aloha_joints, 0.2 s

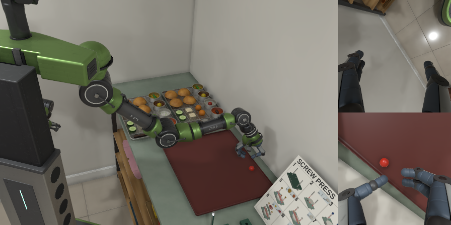R joints 60 39 63 -22 -67 -146, 378 -821 910, 0 0 -100, 4 100 0, 26, tips 0 -22 129, 12 21 131, -12 21 131. L joints 9 -9 101 -10 -108 -14, 414 293 734, 37 7 -93, -93 11 -36, 126, tips 0 75 145, 12 -74 147, -12 -74 147. Torso joints 631. Base. Camera -820 -727 2002, 78 20 -59, 26 -96 3
[0.156, -0.162, 1.756, -0.179, -1.887, -0.242, 1.00, 0.000, 0.075, 0.145, 0.012, -0.074, 0.147, -0.012, -0.074, 0.147, 1.055, 0.677, 1.092, -0.378, -1.178, -2.542, 0.20, 0.000, -0.022, 0.129, 0.012, 0.021, 0.131, -0.012, 0.021, 0.131, 0.631, 0.000, 0.000, 0.000]

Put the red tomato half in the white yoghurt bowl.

[0.157, -0.162, 1.754, -0.179, -1.886, -0.243, 1.00, 0.000, 0.075, 0.145, 0.012, -0.074, 0.147, -0.012, -0.074, 0.147, 1.092, 0.721, 1.010, -0.366, -1.120, -2.564, 0.20, 0.000, -0.021, 0.129, 0.012, 0.020, 0.131, -0.012, 0.020, 0.130, 0.631, 0.000, 0.000, 0.000]
